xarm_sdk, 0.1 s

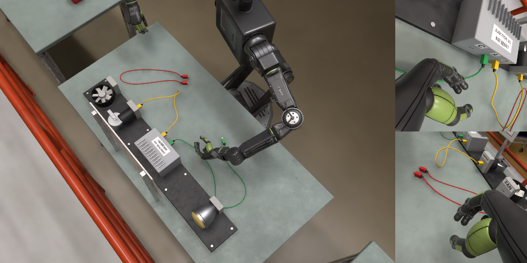R 424 -332 161, -28 14 -95, 45 89 0, 25, tips 15 27 124, 24 66 125, 6 67 125, -10 40 66, -21 39 60. L 426 377 109, 8 -98 -20, -68 -20 70, 26, tips 15 -26 124, 23 -67 126, 7 -67 126, -10 -40 66, -21 -39 59. Base. Camera 668 1031 1787, -14 -38 -91, -91 41 -3
right.set_servo_cartesian([423.9, -332.0, 161.3, 179.8, -18.5, 153.6])
right.set_gripper_position(218)
right.move_thumb(14.9, 26.9, 123.8)
right.move_index(24.1, 66.3, 124.9)
right.move_middle(6.2, 66.6, 125.1)
right.move_ring(-9.7, 39.9, 65.9)
right.move_little(-21.3, 38.8, 59.7)
left.set_servo_cartesian([426.2, 376.9, 108.7, 105.9, -42.9, -6.2])
left.set_gripper_position(227)
left.move_thumb(14.6, -26.2, 124.4)
left.move_index(23.3, -66.6, 125.6)
left.move_middle(6.6, -67.0, 125.8)
left.move_ring(-9.8, -39.9, 66.0)
left.move_little(-21.2, -38.8, 59.5)
base.move(0.0, 0.0, 0.0)

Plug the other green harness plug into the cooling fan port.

right.set_servo_cartesian([424.0, -332.1, 161.4, 179.8, -18.5, 153.6])
right.move_thumb(15.1, 26.9, 123.9)
right.move_middle(6.3, 66.5, 125.2)
right.move_ring(-9.7, 39.9, 65.6)
right.move_little(-21.0, 38.9, 59.2)
left.set_servo_cartesian([406.9, 383.2, 106.5, 119.9, -49.4, -23.4])
left.move_thumb(14.8, -26.2, 124.4)
left.move_index(23.6, -66.1, 125.5)
left.move_middle(6.6, -67.2, 125.8)
left.move_ring(-9.8, -40.0, 66.2)
left.move_little(-21.0, -38.9, 58.7)
